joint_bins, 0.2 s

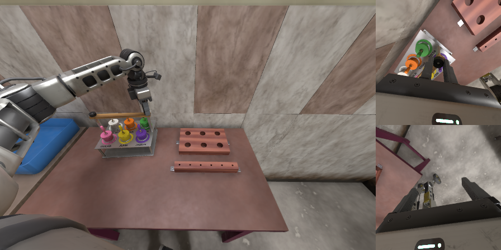R joints 106 101 -94 129 -85 101 -131, 270 -400 1053, 0 0 -100, -34 -94 0, 110. L joints 77 53 -71 84 -99 98 166, 501 326 1007, 0 0 -100, -68 -73 0, 24. Torso joints 462. Base. Camera 120 23 1341, 70 21 -68, 28 -96 0

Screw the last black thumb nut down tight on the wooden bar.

128 128 128 128 128 128 128 255 129 128 127 128 128 128 89 31 128 128 128 128
